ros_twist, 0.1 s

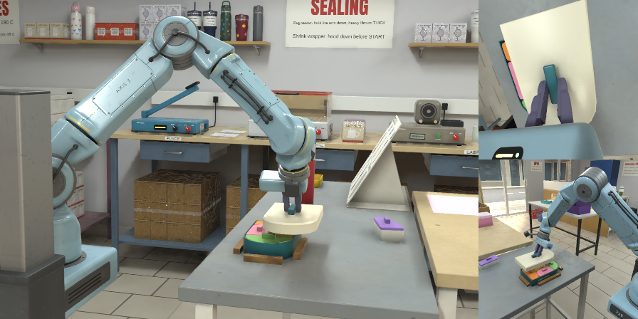R 307 -495 105, 45 -1 -90, 1 -100 1, 15. Camera -1033 -682 410, 96 23 -15, 24 -97 2

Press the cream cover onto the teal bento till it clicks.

twist: {linear: {x: -0.003, y: 0.110, z: -0.058}, angular: {x: 0.00, y: 0.00, z: 0.00}}
gripper: {position: 0.000}
